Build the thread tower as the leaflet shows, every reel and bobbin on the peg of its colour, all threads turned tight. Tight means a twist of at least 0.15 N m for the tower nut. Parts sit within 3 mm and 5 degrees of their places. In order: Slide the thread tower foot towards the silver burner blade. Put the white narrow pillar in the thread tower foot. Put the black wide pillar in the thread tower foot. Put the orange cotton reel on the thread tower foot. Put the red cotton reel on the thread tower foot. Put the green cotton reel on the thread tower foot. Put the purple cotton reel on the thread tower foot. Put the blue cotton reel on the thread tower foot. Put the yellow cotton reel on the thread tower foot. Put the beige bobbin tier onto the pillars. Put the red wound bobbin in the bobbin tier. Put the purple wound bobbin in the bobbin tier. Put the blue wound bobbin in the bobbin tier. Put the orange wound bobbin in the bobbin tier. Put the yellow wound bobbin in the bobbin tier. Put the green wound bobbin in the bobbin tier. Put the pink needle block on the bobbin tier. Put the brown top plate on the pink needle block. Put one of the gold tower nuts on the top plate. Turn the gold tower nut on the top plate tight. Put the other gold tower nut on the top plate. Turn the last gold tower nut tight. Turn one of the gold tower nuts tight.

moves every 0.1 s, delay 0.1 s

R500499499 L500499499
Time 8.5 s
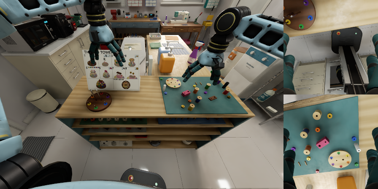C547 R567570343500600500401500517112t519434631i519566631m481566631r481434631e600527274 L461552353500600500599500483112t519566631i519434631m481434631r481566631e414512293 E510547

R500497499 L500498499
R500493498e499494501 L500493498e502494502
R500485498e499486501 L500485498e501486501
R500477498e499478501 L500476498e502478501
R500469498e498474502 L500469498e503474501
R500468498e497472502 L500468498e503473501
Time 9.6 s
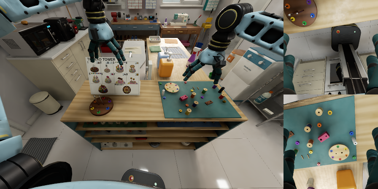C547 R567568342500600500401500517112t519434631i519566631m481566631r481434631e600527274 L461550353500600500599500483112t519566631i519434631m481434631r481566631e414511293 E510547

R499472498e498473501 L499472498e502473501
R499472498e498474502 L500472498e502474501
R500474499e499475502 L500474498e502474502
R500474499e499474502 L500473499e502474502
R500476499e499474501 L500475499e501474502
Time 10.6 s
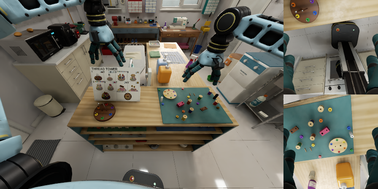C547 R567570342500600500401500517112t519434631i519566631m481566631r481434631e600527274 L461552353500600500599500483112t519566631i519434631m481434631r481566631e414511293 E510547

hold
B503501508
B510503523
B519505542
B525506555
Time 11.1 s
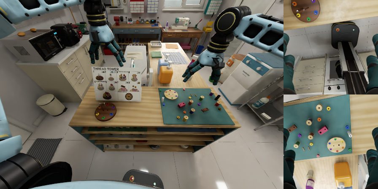C547 R567570343500600500401500517112t519434631i519566631m481566631r481434631e599527276 L461552353500600500599500483112t519566631i519434631m481434631r481566631e413512295 E510547

B528507563
B528508563
L498498497 B525507556
B519505542
B511503524
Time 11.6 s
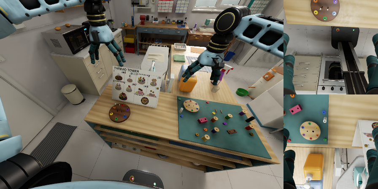C547 R567570342500600499401500517112t519434631i519566631m481566631r481434631e600527272 L461553352500600499599500483112t519566631i519434631m481434631r481566631e414511291 E510547

hold
hold
hold
hold
hold
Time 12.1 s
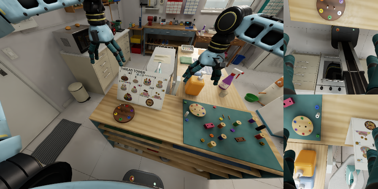C547 R567569342500600500401500517112t519434631i519566631m481566631r481434631e600527275 L461551352500600500599500483112t519566631i519434631m481434631r481566631e413511294 E510547

hold
hold
hold
hold
hold
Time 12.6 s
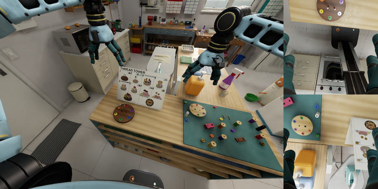C547 R567570342500600500401500517112t519434631i519566631m481566631r481434631e601527274 L461552353500600500599500483112t519566631i519434631m481434631r481566631e414511293 E510547

hold
hold
hold
L497509500500496500500t500488500i500512500m500512500r500488500
L494520500500492500500
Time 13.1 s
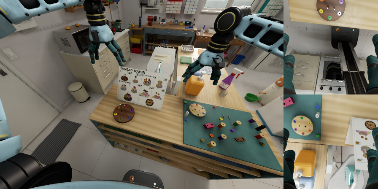C547 R567570342500600500401500517112t519434631i519566631m481566631r481434631e600527274 L461552353500600500599500483112t519566631i519434631m481434631r481566631e414511293 E510547

L490537503500485500500t500489500i500511500m500511500r500489500
L486550505500480500500t500489499i500510499m500510499r500490499
L484558507500477500500t500489500i500511500m500511500r500489500e484523507
L483562508501476500500t500489500i500511500m500511500r500489500e484527508
L483562507501476500500t500488500i500512500m500512500r500488500e484532509
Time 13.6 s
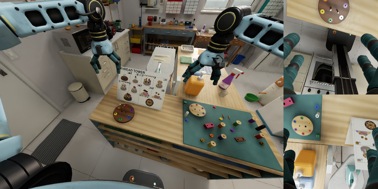C547 R567570342500600500401500517112t519434631i519566631m481566631r481434631e600527274 L457567355500600499600500504081t519548631i519450631m481450631r481550631e409516295 E510547

L484562507501476500500t500488500i500511500m500511500r500489500
L484562506500475500500t500495500i500511500m500511500r500489500e489531509
L484562507500475500500t500495500i500505500m500505500r500495500e492531509
L484562507501475500500i500505500m500505500r500495500
R502500498 L484563507501476500500t500493499i500508499m500508499r500492499
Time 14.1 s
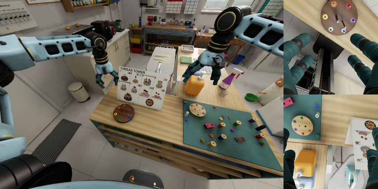C547 R567570342500600500401500517112t519434631i519566631m481566631r481434631e600527274 L450593358500600499593500538053t519535631i519465631m481465631r481535631e404529298 E510547

R511499497 L484562507501475500500t500499500i500501500m500501500r500499500e498529508
R524499495 L484562507501475500500i500501500m500501500r500499500e500531509
R541500493 L484562507501475500500i500498500m500498500r500502500
R553500491 L484562507501476500500
R561500489 L484562507501476500500
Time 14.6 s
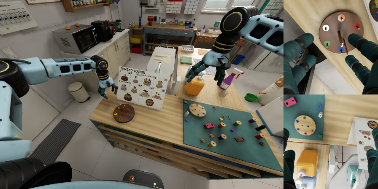C547 R574570342500600500401500517112t519434631i519566631m481566631r481434631e604528272 L444619362500600500573500568047t519532631i519469631m481469631r481532631e403541301 E510547

R564500489 L484562507501476500500e510533510
R565500489 L484562507501475500500e513536510
R563500489 L484560507501476500500
R555499491e508501489 L486551507501479500500
R544499492e505501493 L489540505501484500500
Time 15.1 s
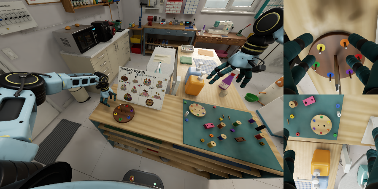C547 R599570338499600500401499517112t519434631i519566631m481566631r481434631e611532264 L437645365500600499546501589048t519532631i519468631m481468631r481532631e406554304 E510547

R527499494 L494524503501490500500
hold
R504500497 L499503499
hold
hold
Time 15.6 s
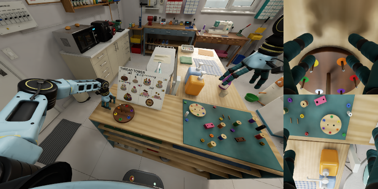C547 R610570336500600500401500517112t519434631i519566631m481566631r481434631e613532261 L434655367500600500532500595048t519532631i519468631m481468631r481532631e409560306 E510547

hold
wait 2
R499499498 L500498498
hold
hold
R499499498
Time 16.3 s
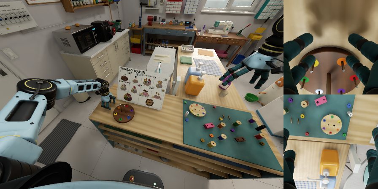C547 R610570336500600500401500517112t519434631i519566631m481566631r481434631e613532261 L434655367500600500532500595048t519532631i519468631m481468631r481532631e409560306 E510547

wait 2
L499503497
L499508496500499500500
L498517495
L499523495
L499526495500499500500
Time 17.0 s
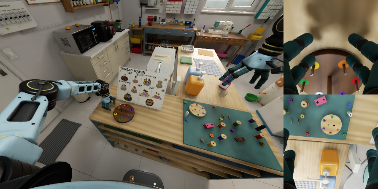C547 R610570336500600500401500517112t519434631i519566631m481566631r481434631e613532261 L434659366500600500532500595048t519532631i519468631m481468631r481532631e409561306 E510547

L500523497
L500518498
L500512498
L502507498
L504503497
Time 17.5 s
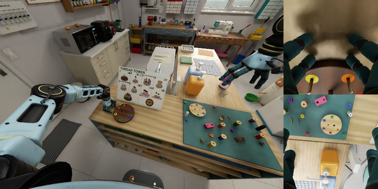C547 R610570336500600500401500517112t519434631i519566631m481566631r481434631e613532261 L433667365500600500531500595048t519532631i519468631m481468631r481532631e412567306 E510547

L507500496
L508499495
L509499496
L509499496
L511499495
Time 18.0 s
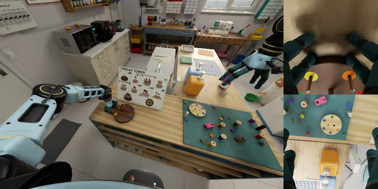C547 R610570336500600500401500517112t519434631i519566631m481566631r481434631e613532261 L436668364500600500531500595048t519532631i519468631m481468631r481532631e413567307 E510547

L515499493
L523499491r500499500
L532499488m500501500
L542499485
L548499483
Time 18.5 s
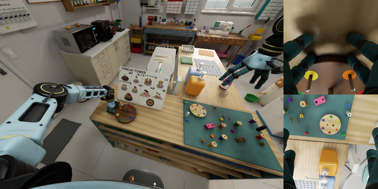C547 R611569336501600500401501517112t519434631i519566631m481566631r481434631e615532261 L443668362500600500530500595048t519532631i519468631m481467631r481534631e416566307 E510547

L551499483r500497500
L551499483
L551499482m500503500
L551499482r500497500
L551499481m500504500r500496500e527500508
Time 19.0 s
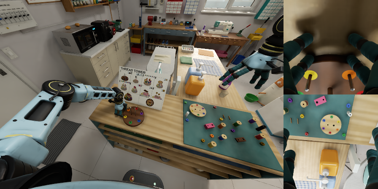C547 R611569336500600500401500517112t519434631i519566631m481566631r481434631e615532261 L460667357499600500531500595048t519532631i519468631m481465631r481534631e421565309 E510547

L552499481m500505500
L553499481m500506500
L552499482r500495500
L552499482m500507499
L551500482r500494499
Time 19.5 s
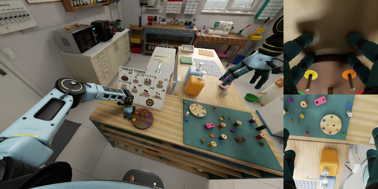C547 R611569336500600500401500517112t519434631i519566631m481566631r481434631e614532261 L477667351499600500531500595048t519532631i519468631m481466632r481534632e431565312 E510547

L552500481
L552499481m500508499r500493499
L552499481r500492499
L552499481m500509499
L552499481r500491499
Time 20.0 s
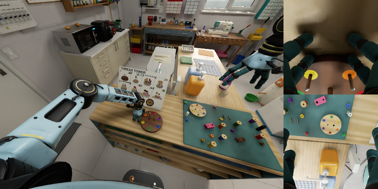C547 R611569336500600500401500517112t519434631i519566631m481566631r481434631e615532261 L494667346499600500531500595048t519532631i519468631m481466631r481534631e442566313 E510547

L551499481m500510499
L550499482r500490499
L549500482m500510499
L545500483r500489499
L539499484m500511499
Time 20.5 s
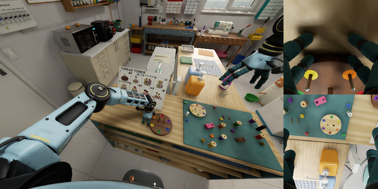C547 R611569336500600500401501517112t519434631i519566631m481566631r481434631e615532261 L512667341499600500531500595048t519532631i519468631m481466631r481534631e455569311 E510547

L531499487m500511498
L523499490m500512498r500488498
L515500493m500512498
Lm500513498r500488498
L508499495r500488498
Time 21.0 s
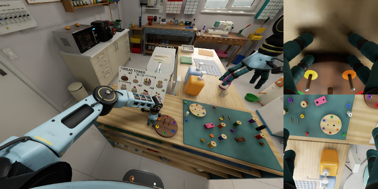C547 R610569336500600500401500517112t519434631i519566631m481566631r481434631e614532261 L519667338499600500531500595048t519532631i519468631m481466631r481534631e462571309 E510547

Lr500487498
Lm500514498
hold
Lr500487498
Lr500487498
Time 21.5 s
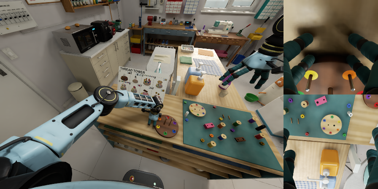C547 R610570336500600500401500517112t519434631i519566631m481566631r481434631e613532261 L520667338500600500531500595048t519532631i519468631m481467631r481533631e462571308 E510547

hold
hold
Lm500509498
L500498498m500505499r500493499
L494493499m500502499r500496499
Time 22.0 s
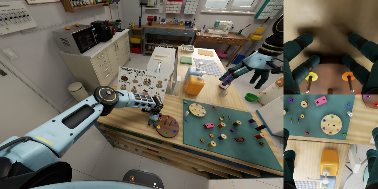C547 R610570336500600500401500517112t519434631i519566631m481566631r481434631e613532261 L520667338500600500531500595048t519532631i519468631m481476630r481525630e462571308 E510547

L486485501m500500499r500498499
L477471500m500496501r500501500
L469461497m500492501r500507501e466464515
L458462490499500500500m500492502r500508502
L449470483m500494501r500507501
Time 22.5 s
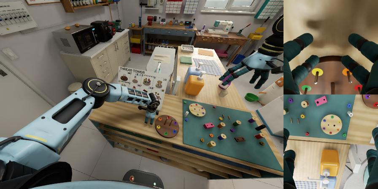C547 R610570336500600500401500517112t519434631i519566631m481566631r481434631e613532261 L513658338500600501531499595048t519532631i519468631m481473630r481526630e453564312 E510547

L442483477
L442491475r500503500
L450497477
L463499482r500501500
L478500489e480499498
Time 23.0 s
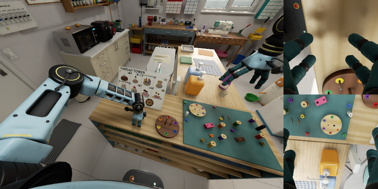C547 R610570336500600500401500517112t519434631i519566631m481566631r481434631e613532261 L492652329501600500531499595048t519532631i519468631m481468631r481532631e433552314 E510547

L489500494e490503498
hold
hold
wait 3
L498500499
hold
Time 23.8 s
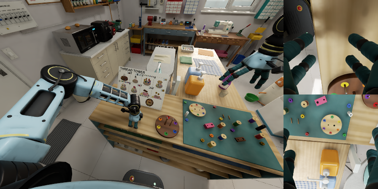C547 R610570336500600500401500517112t519434631i519566631m481566631r481434631e613532261 L488652328500600500531500595048t519532631i519468631m481468631r481532631e428552313 E510547

L497501500
L498500499
hold
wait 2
B500497503
B499490511
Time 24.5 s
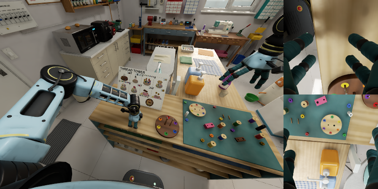C547 R610570336500600500401500517112t519434631i519566631m481566631r481434631e613532261 L488652328500600500531500595048t519532631i519468631m481468631r481532631e428552313 E510547

B498479522
B497469533
L503499498 B497460543
B497452551
B497446557
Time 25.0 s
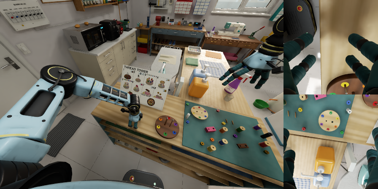C547 R611569336500600500401500517112t519434631i519566631m481566631r481434631e614532261 L489652327500600499531500595048t519532631i519468631m481468631r481532631e429552313 E510547

B497443561
B497442563
B497442563
B497444560
B497448555
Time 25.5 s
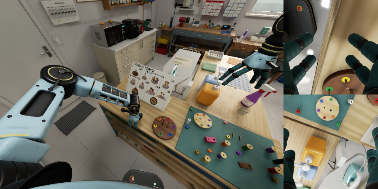C547 R610570337500600500401500517112t519434631i519566631m481566631r481434631e613532262 L488652328500600500531500595048t519532631i519468631m481468631r481532631e427552313 E510547

B498454549
B498462541
B498472531
B498482520
B499492509
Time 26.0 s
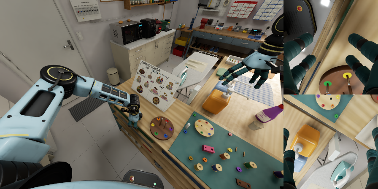C547 R610570337500600500401500517112t519434631i519566631m481566631r481434631e611532262 L487652328500600500531501595048t519532631i519468631m481468631r481532631e426552313 E510547

hold
hold
hold
hold
hold
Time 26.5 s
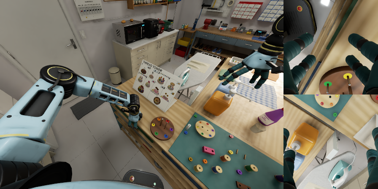C547 R610569336500600500401500517112t519434631i519566631m481566631r481434631e614532261 L488652328500600499531500595048t519532631i519468631m481468631r481532631e428552313 E510547

hold
hold
hold
E499500
E487501
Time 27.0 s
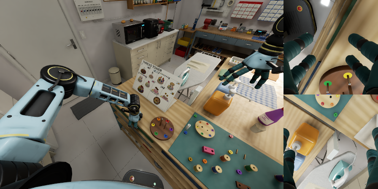C547 R610570336500600500401500517112t519434631i519566631m481566631r481434631e613532261 L488652328500600500531500595048t519532631i519468631m481468631r481532631e427552313 E510547

E462502
E429503
E396505
E369506
E353507
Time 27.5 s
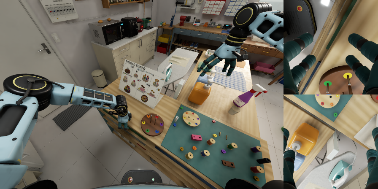C547 R583569360500600500400500493112t519434631i519566631m481566631r481434631e603532287 L466652322500600499508500600048t519532631i519468631m481468631r481532631e410552294 E496548

E348507
E356507
E374506
E403504
E438503
